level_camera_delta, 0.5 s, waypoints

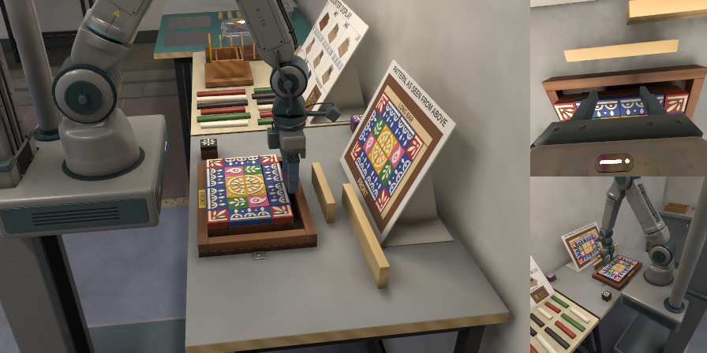R 37 577 954, 0 100 0, 11 0 -99, 74. Base. Camera 640, -1 52 86, 100 3 0

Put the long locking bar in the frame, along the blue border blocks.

R537479471500552500460 B500500500
